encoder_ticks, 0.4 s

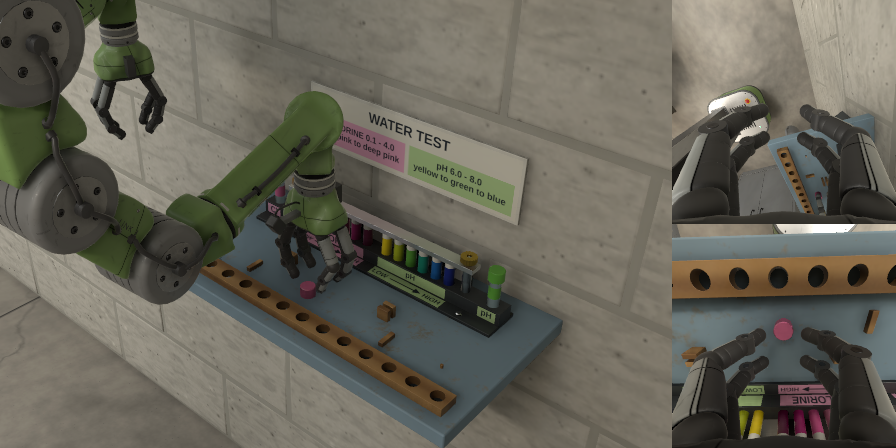R joints -4 6 21 79 130 135 44, 512 -167 33, 0 0 -100, 0 100 0, 38, tips 19 -27 147, 18 27 147, -18 27 147, -18 -27 147. L joints 6 -19 86 42 126 140 -80, 494 243 155, 0 0 -100, 94 -34 0, 34, tips 19 25 147, 18 -25 147, -18 -25 147, -18 25 147. Torso joints 797. Base. Camera -230 -861 770, 63 56 -54, 66 -75 1
2002,2118,2289,2947,3524,3580,2547,38,19,-27,147,18,27,147,-18,27,147,-18,-27,147,2120,1832,3029,2522,3483,3641,1137,34,19,25,147,18,-25,147,-18,-25,147,-18,25,147,797,0,0,2048

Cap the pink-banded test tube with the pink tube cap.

2003,2127,2261,2939,3557,3532,2578,38,19,-28,147,18,28,147,-18,27,147,-18,-27,147,2120,1831,3029,2523,3483,3641,1136,34,19,25,147,18,-25,147,-18,-24,147,-18,25,147,797,0,0,2048
